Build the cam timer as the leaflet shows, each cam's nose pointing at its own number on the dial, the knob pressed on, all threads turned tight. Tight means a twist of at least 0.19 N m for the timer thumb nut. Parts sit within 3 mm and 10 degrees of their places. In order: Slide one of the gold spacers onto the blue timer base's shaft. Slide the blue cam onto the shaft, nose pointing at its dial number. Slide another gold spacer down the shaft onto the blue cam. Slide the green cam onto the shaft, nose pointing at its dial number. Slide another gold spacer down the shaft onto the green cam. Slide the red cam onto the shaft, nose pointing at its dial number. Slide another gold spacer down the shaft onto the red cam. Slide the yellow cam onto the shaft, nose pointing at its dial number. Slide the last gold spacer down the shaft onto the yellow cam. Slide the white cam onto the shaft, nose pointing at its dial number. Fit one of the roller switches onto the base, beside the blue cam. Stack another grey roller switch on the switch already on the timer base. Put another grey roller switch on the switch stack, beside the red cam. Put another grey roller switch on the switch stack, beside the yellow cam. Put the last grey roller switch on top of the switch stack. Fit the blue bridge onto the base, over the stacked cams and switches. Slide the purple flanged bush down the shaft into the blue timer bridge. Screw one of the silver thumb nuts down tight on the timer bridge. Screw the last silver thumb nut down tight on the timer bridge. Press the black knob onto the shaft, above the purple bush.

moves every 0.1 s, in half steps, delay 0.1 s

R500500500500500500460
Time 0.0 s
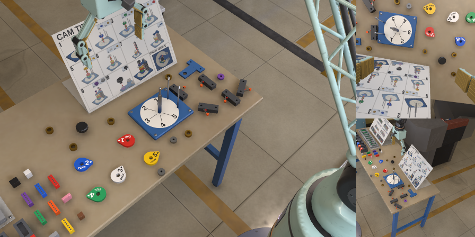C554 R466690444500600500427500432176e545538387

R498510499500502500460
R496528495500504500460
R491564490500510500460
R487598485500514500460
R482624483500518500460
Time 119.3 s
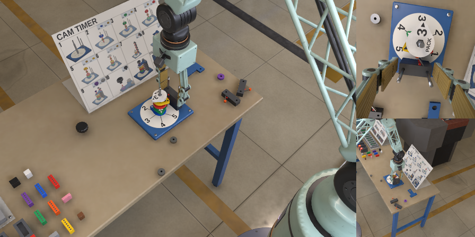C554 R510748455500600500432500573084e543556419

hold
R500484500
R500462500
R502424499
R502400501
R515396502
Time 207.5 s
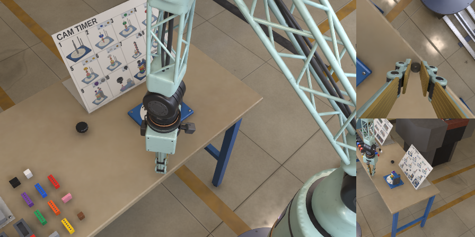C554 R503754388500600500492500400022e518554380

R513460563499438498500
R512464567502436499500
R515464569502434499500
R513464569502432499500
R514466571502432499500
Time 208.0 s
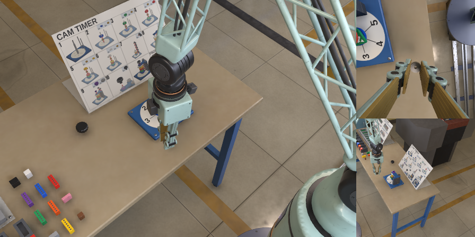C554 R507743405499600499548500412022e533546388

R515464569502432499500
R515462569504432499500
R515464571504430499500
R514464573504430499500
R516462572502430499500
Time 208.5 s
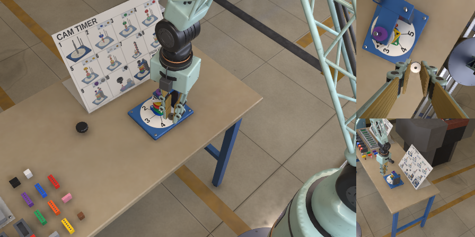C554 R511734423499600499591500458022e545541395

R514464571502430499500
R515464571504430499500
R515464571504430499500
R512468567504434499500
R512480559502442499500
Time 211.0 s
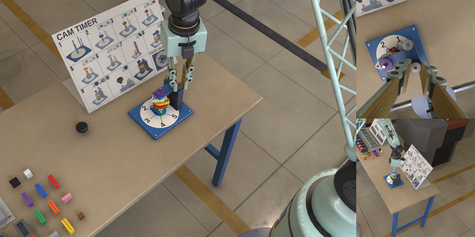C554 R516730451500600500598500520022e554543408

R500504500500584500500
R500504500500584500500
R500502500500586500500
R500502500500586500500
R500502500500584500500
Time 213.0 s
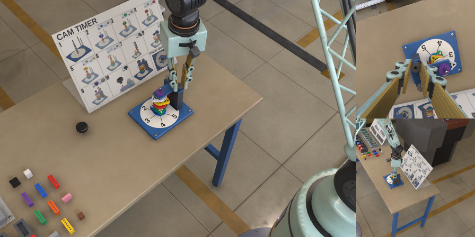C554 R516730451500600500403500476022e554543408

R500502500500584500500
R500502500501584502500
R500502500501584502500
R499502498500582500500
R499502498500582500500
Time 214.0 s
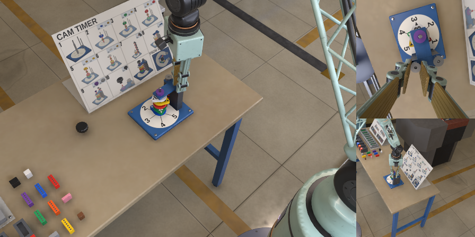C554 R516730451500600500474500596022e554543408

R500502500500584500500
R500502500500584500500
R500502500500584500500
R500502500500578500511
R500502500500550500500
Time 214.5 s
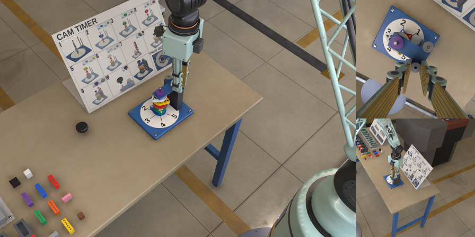C554 R516731451500600500548500588022e554543408

hold
hold
hold
hold
R500500500500466500500
R500500500500432500500
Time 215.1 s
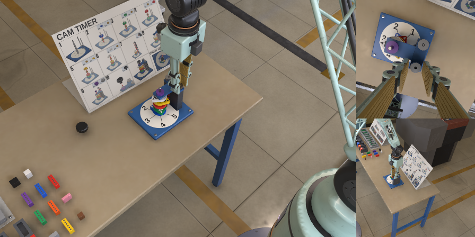C554 R516731451500600500560500580033e554543408

R500500500500418500500
R500500500500416500500
R500500500500416500500
R500500500500418500500
R500500500500418500500
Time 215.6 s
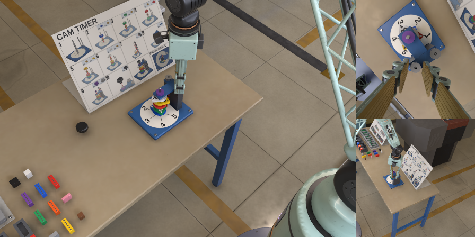C554 R516731451500600500494500600033e554543408

R500500500500418500500
R500500500500418500500
R500500500500418500500
R500500500500418500500
R500500500500418500500
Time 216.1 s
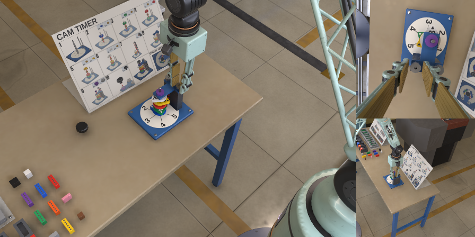C554 R516731451500600500427500568033e554543408

R500500500500418500500
R500500500500418500500
R500500500500418500500
R500500500500418500500
R500500500500418500500
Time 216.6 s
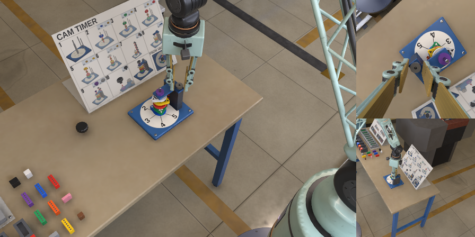C554 R516731451500600500400500499033e554543408

R500500500499418498500
R500500500499418498500
R500500500500418500500
R500500500500418500500
R500500500500418500500
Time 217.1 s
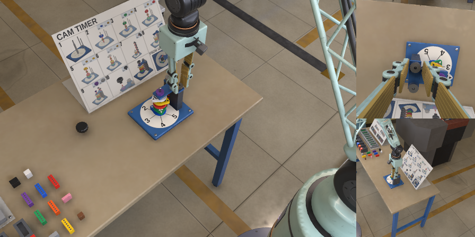C554 R516731451500600500428500430033e554543408

R500500500500418500500
R502500499500418500500
R500500500500418500500
R500500500500418500500
R500500500500418500500
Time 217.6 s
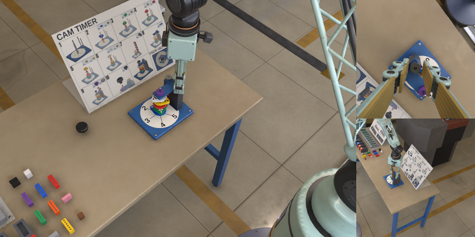C554 R516731451500600500497500400033e554543408

R500500500500418500500
R500500500500418500500
R500500500500418500500
R500500500500418500500
R500500500500418500500
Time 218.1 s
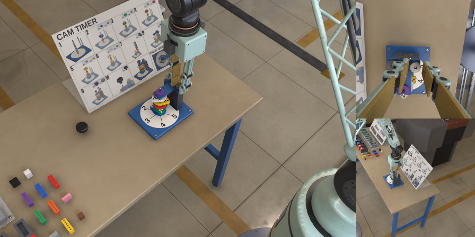C554 R516731451500600500567500426033e554543408

R500500500500418500500
R500500500500418500500
R500500500500418500500
R500500500500424500500
R500500500500452500500
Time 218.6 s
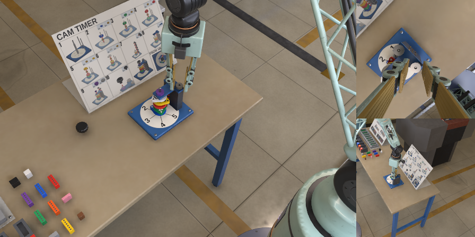C554 R516731451500600500600500492033e554543408

R500500500500482500500
hold
R500500500500502500479
hold
hold
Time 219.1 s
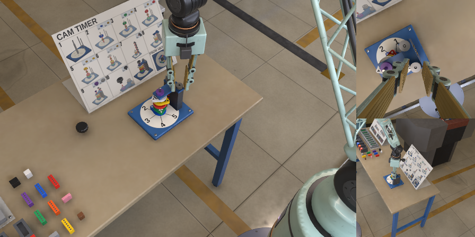C554 R516731451500600500599500514033e554543408

hold
hold
hold
hold
hold
R500498500500532500500
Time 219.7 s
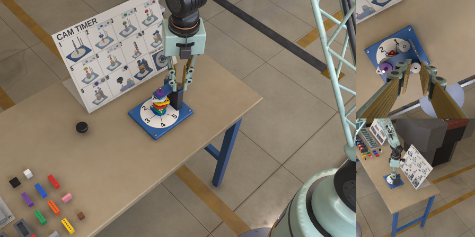C554 R516731451500600500599500513022e554543408

R500498500500566500500
R500498500500582500500
R500498500500584500500
R500498500500582500500
R500498500500582500500
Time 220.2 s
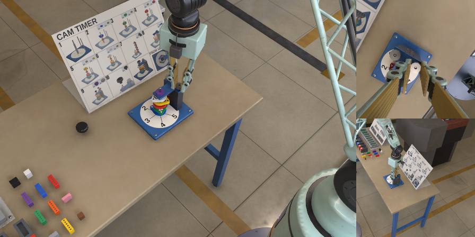C554 R516731451500600500588500453022e554543408

R500498500500582500500
R500498500500582500500
R500498500500582500500
R500498500500582500500
R500498500500582500500
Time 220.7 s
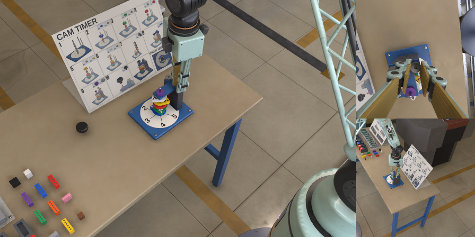C554 R516731451500600500532500405022e554543408

R502498499500582500500
R502498499500582500500
R502498499500582500500
R500498500500584500500
R500498500500584500500
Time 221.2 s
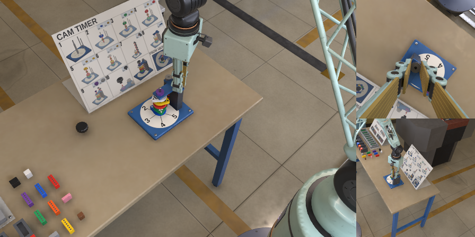C554 R516731451500600500458500409022e554543408

R500498500500582500500
R502498499500582500500
R499498498500582500500
R499498498500582500500
R499498498500582500500
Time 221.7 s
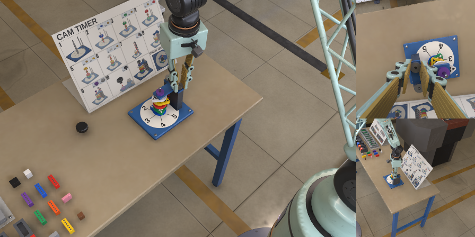C554 R516731451500600500407500464022e554543408

R500498500500582500500
R500498500500582500500
R499498498500582500500
R499498498500582500500
R499498498500582500500
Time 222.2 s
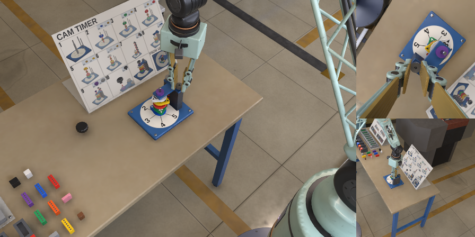C554 R516731451500600500408500538022e554543408

R499498498500582500500
R499498498500582500500
R499498498500582500500
R500498500500582500500
R499498498500582500500
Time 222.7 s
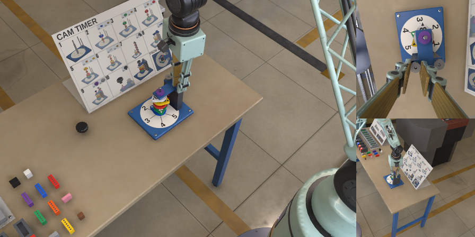C554 R516731451500600500460500591022e554543408

R499498498500584500500
R499498498500584500500
R500498500500582500500
R500498500500582500500
R500498500500576500511
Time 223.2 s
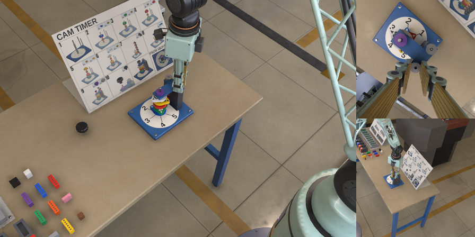C554 R516731451500600500534500594022e554543408

R500498500500548500500
R500498500500518500500
hold
hold
hold
R500500500500466500500
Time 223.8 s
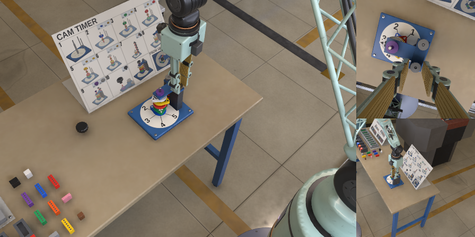C554 R516731451500600500560500580033e554543408

R500500500500432500500
R500500500500416500500
R500500500500416500500
R500500500500418500500
R500500500500418500500
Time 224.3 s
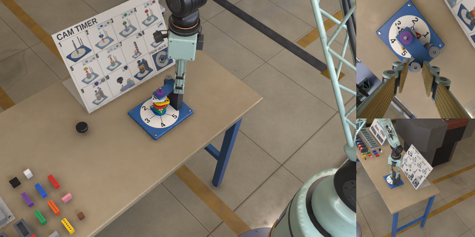C554 R516731451500600500502500600033e554543408

R500500500500418500500
R500500500500418500500
R500500500500418500500
R500500500500418500500
R500500500500418500500
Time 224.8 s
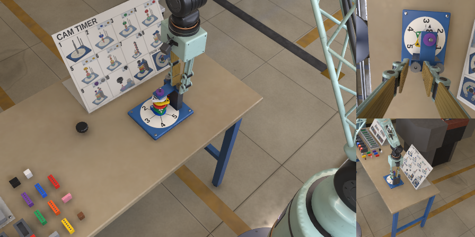C554 R516731451500600500432500574033e554543408

R500500500500418500500
R500500500500418500500
R500500500500418500500
R500500500500418500500
R500500500500418500500
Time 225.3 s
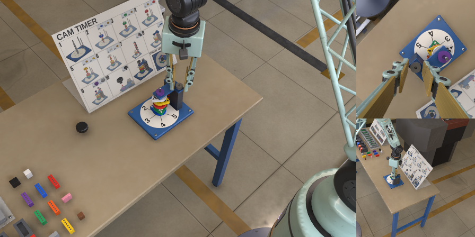C554 R516731451500600500400500506033e554543408

R500500500500418500500
R500500500500418500500
R500500500500418500500
R500500500500418500500
R500500500500418500500
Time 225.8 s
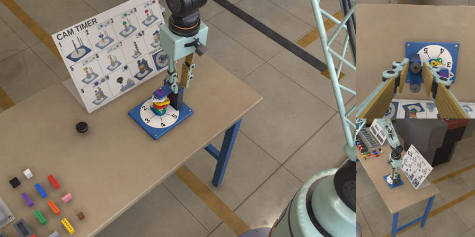C554 R516731451500600500424500436033e554543408

R500500500500418500500
R500500500500418500500
R500500500500418500500
R500500500500418500500
R500500500500418500500
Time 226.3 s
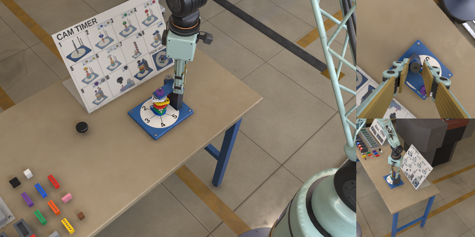C554 R516731451500600500489500401033e554543408

R500500500500418500500
R500500500500418500500
R500500500500418500500
R500500500500418500500
R500500500500418500500
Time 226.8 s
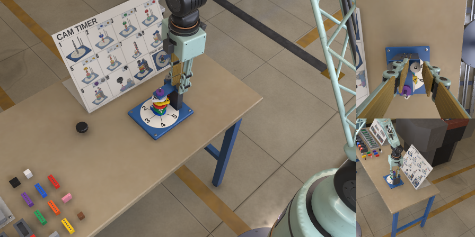C554 R516731451500600500561500421033e554543408

R500500500500418500500
R500500500500418500500
R500500500500418500500
R500500500501418502500
R500500500501424502500
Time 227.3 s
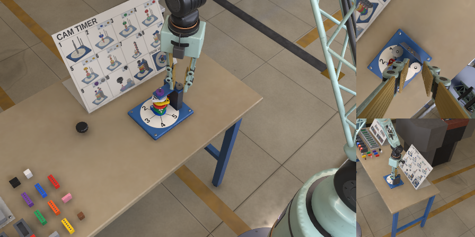C554 R516731451500600500599500485033e554543408

R500500500500452500500
R500500500500482500500
hold
R502498499500502500479
R500500500
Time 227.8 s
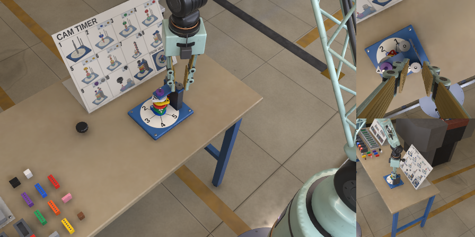C554 R516731451500600500599500514033e554543408

hold
hold
R500500500
hold
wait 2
R500500500500534500500
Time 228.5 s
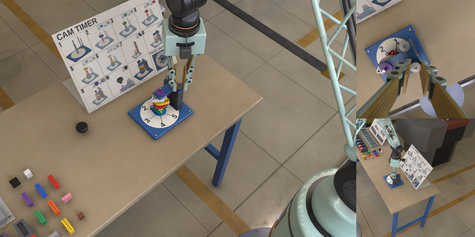C554 R516731451500600500599500514022e554543408

R500500500500568500500
R500500500500582500500
R500500500500582500500
R500500500500582500500
R500500500500582500500
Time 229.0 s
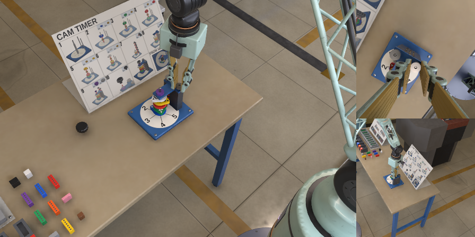C554 R516731451500600500589500453022e554543408

R500500500500582500500
R500500500500582500500
R500500500500582500500
R502500499500582500500
R502500499500582500500
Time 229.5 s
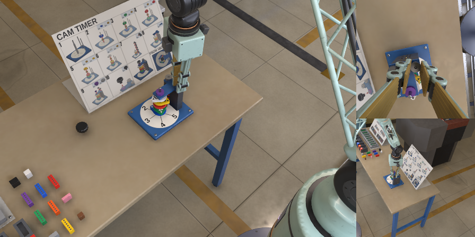C554 R516731451500600500532500405022e554543408

R502500499500582500500
R502500499500584500500
R502500499500584500500
R502500499500582500500
R502500499500582500500
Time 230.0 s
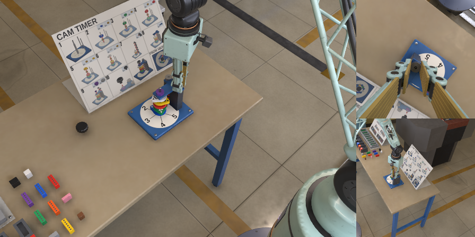C554 R516731451500600500457500410022e554543408

R501500498500582500500
R501500498500582500500
R501500498500582500500
R502500499500582500500
R502500499500582500500
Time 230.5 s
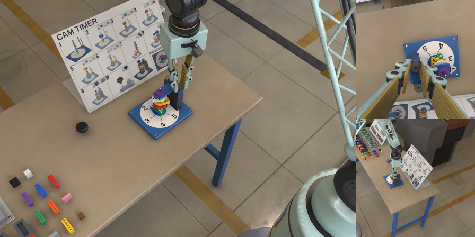C554 R516731451500600500407500464022e554543408

R501500498500584500500
R499500498500584500500
R499498498500582500500
R499498498498582501500
R499498498498582501500
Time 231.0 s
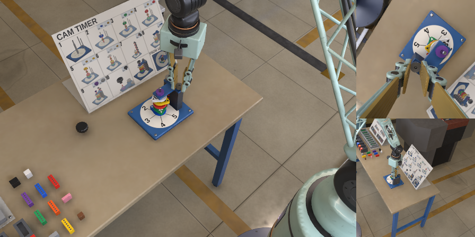C554 R516731451500600500408500539022e554543408

R499498498500582500500
R499498498500582500500
R499498498500582500500
R499498498499582502500
R499498498501582502500
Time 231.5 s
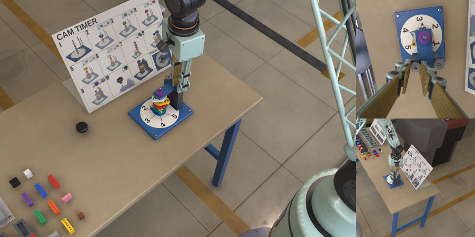C554 R516731451501600500460500592022e554543408

R500498500500582500500
R499498498500582500500
R500498500500582500500
R499498498501582502500
R500498500500578500511
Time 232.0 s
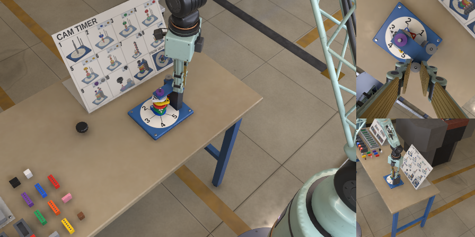C554 R516731451500600500535500594022e554543408

R500498500500550500500
hold
hold
hold
hold
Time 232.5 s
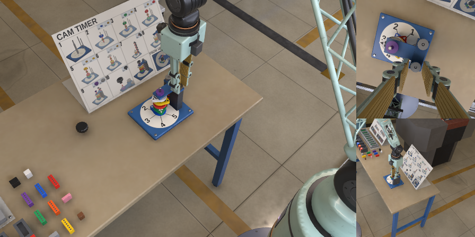C554 R516731451500600500561500579033e554543408

hold
R500500500500466500500
R500500500500432500500
R500500500500418500500
R500500500500418500500
R500500500500418500500
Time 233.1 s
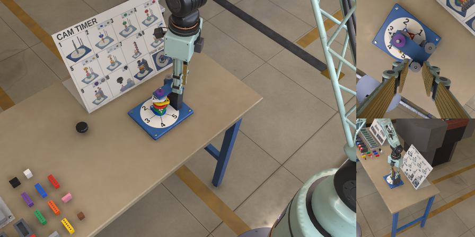C554 R516731451500600500526500597033e554543408

R500500500500416500500
R500500500500416500500
R500500500500418500500
R500500500500418500500
R500500500500418500500
